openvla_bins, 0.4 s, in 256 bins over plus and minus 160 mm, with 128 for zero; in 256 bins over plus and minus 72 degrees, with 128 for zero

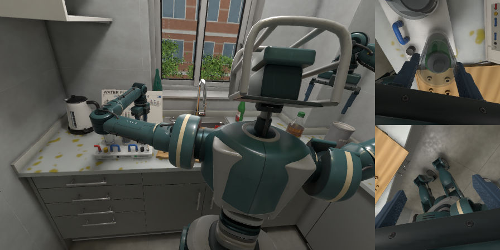R 505 -75 653, -7 86 50, 74 38 -56, 110. L -261 -5 1012, -7 86 50, 37 -45 81, 57. Base. Camera 686, 7 -86 -50

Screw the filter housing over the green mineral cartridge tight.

128 128 128 128 128 128 255 128 128 129 124 178 157 108 128 128 128
